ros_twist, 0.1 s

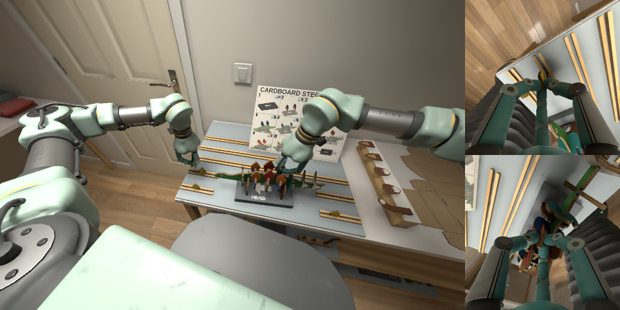R 461 -20 155, -1 17 -99, -98 -19 -2, 7, tips 0 -15 146, 7 6 145, -8 6 145. L 415 322 97, 1 -1 -100, 99 16 0, 2, tips 0 11 146, 6 -5 144, -6 -5 144. Base. Camera 99 30 586, 62 23 -75, 35 -94 0

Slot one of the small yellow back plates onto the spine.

right_twist: {linear: {x: 0.000, y: 0.000, z: 0.000}, angular: {x: 0.00, y: 0.00, z: 0.00}}
right_gripper: {position: 0.020}
right_thumb: {thumb_x: 0.000, thumb_y: -0.018, thumb_z: 0.000}
right_index: {index_x: 0.033, index_y: 0.010, index_z: 0.005}
right_middle: {middle_x: -0.030, middle_y: 0.010, middle_z: 0.004}
left_twist: {linear: {x: 0.015, y: -0.203, z: 0.128}, angular: {x: -0.05, y: 0.02, z: 0.18}}
left_gripper: {position: 0.008}
left_thumb: {thumb_x: 0.000, thumb_y: 0.000, thumb_z: 0.000}
left_index: {index_x: 0.011, index_y: 0.002, index_z: 0.010}
left_middle: {middle_x: 0.000, middle_y: 0.000, middle_z: 0.000}
cmd_vel: {linear: {x: 0.000, y: 0.000}, angular: {z: 0.00}}
